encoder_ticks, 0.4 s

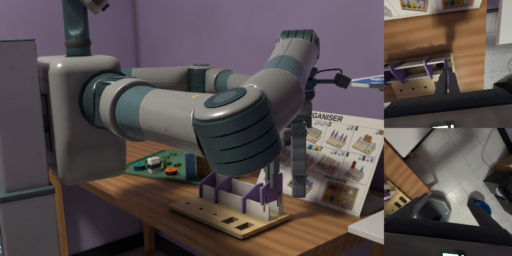R joints 85 93 -65 132 -76 104 -100, 349 -481 971, 0 0 -100, -63 -78 0, 128. L joints 88 -3 -92 87 88 -88 102, 530 -154 841, 0 0 -100, 20 -98 0, 5. Torso joints 612. Base. Camera -253 -1192 1269, 45 87 -20, 88 -47 -4
3018,3103,1307,3554,1179,3236,913,128,3054,2015,1000,3043,3052,1050,3205,5,612,0,0,2048

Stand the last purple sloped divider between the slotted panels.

3018,3103,1307,3554,1179,3235,913,128,3043,2016,992,3041,3042,1058,3203,0,612,0,0,2048
